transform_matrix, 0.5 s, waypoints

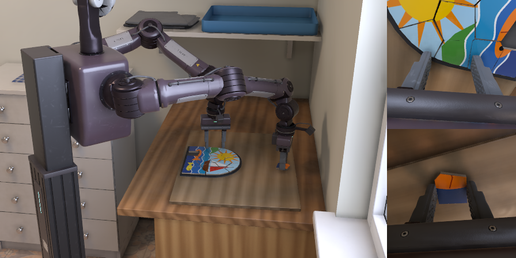R 635 -300 30, 0 0 -100, -76 -65 0, 38. L 509 -48 39, 0 0 -100, -87 50 0, 52. Base. Camera -543 -1526 883, 50 77 -39, 84 -54 0
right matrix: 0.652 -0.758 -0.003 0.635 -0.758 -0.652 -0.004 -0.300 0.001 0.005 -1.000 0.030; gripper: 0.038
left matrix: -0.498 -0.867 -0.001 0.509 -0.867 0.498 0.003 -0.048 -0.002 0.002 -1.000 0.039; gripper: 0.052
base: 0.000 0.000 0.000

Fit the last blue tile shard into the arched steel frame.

right matrix: 0.665 -0.747 -0.002 0.610 -0.747 -0.665 -0.003 -0.271 0.001 0.004 -1.000 0.056; gripper: 0.027
left matrix: -0.498 -0.867 -0.002 0.526 -0.867 0.498 0.003 -0.025 -0.002 0.003 -1.000 0.071; gripper: 0.060
